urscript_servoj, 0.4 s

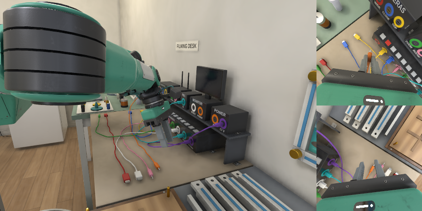R joints 98 53 -108 113 -111 85 -68, 580 -308 114, 25 -27 -93, -75 -67 -1, 32. L joints 100 33 -105 102 -107 88 -69, 640 179 159, 32 28 -91, 65 -76 0, 12. Torso joints 621. Camera 360 -805 400, 34 89 -29, 94 -35 1
servoj([1.7055, 0.9165, -1.8773, 1.9795, -1.9324, 1.4763, -1.1905]) # right
rq_move(181) # right
servoj([1.7497, 0.5736, -1.8324, 1.7841, -1.8740, 1.5294, -1.2104]) # left
rq_move(228) # left
set_torso([0.621])

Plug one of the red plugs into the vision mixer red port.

servoj([1.6467, 0.9222, -1.8890, 2.1180, -1.9615, 1.6090, -0.7736]) # right
servoj([1.7278, 0.3785, -1.7934, 1.6776, -1.8732, 1.4921, -1.3139]) # left
rq_move(254) # left
